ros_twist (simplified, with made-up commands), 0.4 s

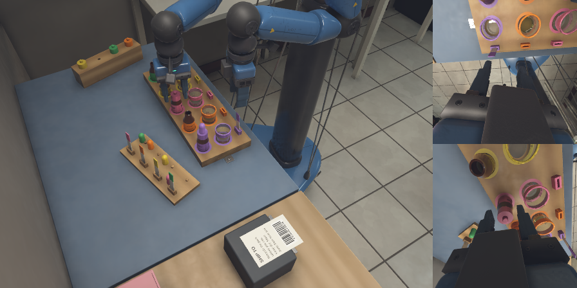R 407 119 87, 0 0 -100, -100 9 0, 46. L 260 240 144, 0 0 -100, -10 -99 0, 51. Base. Camera 555 880 792, -22 -60 -77, -94 34 0

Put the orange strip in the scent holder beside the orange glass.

right_twist: {linear: {x: 0.000, y: -0.001, z: 0.031}, angular: {x: 0.00, y: 0.00, z: 0.00}}
right_gripper: {position: 0.046}
left_twist: {linear: {x: 0.002, y: -0.001, z: 0.000}, angular: {x: 0.00, y: 0.00, z: 0.00}}
left_gripper: {position: 0.051}
cmd_vel: {linear: {x: 0.000, y: 0.000}, angular: {z: 0.000}}
